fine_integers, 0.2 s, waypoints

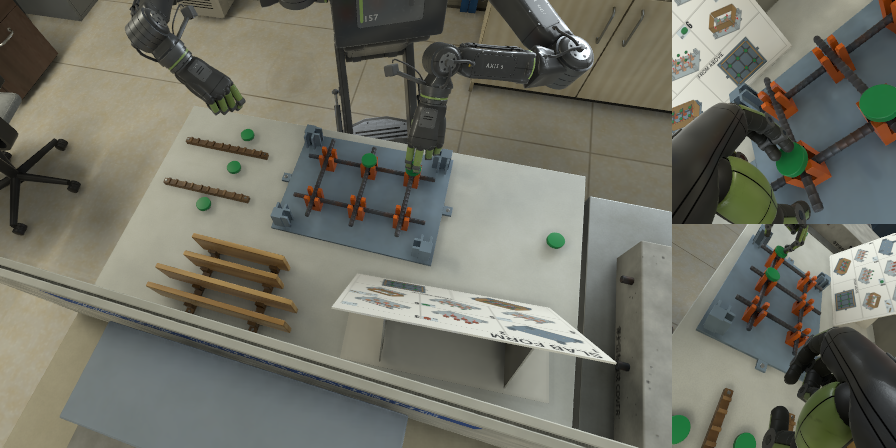R 297 -413 193, 0 0 -100, 51 86 0, 12, tips 17 28 106, 17 67 108, 7 43 74, -10 40 66, -21 39 60. L 424 18 90, 0 0 -100, -93 36 0, 48, tips 14 -15 124, 24 -79 126, 6 -78 125, -10 -40 62, -22 -40 55. Base. Camera 995 -144 916, -45 -5 -89, 8 99 -9
29733,-41254,19253,8219,30313,2,1204,1722,2782,10646,1750,6651,10759,666,4321,7412,-986,4001,6607,-2148,3880,5958,42435,1846,8950,-17737,25887,-38,4838,1450,-1480,12417,2365,-7852,12586,584,-7784,12514,-963,-4046,6215,-2196,-3998,5522,0,0,0

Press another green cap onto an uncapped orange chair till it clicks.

29660,-41212,19297,8215,30308,-12,1207,1719,2776,10646,1748,6640,10757,666,4323,7424,-998,4018,6530,-2126,3882,5968,41863,2145,7599,-17744,25895,-5,4808,1467,-1531,12419,2361,-7870,12583,588,-7800,12510,-963,-3971,6358,-2096,-3898,5922,4,5,-1
